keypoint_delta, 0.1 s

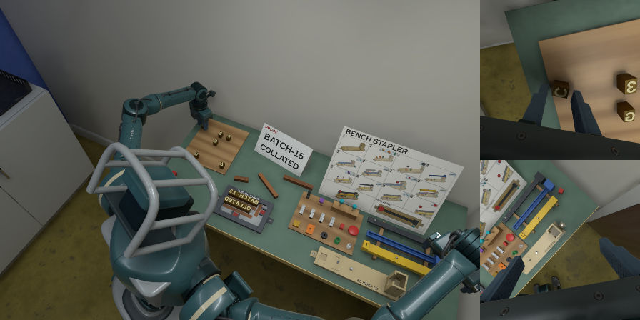R 512 819 274, 25 96 14, 48 1 -88, 110. L -165 1167 1048, 1 100 0, 65 -1 -76, 34. Base. Camera 1203, 1 81 59, 100 -1 0

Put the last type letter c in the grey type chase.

R500500500 L500502500478500526522500474 B500500500
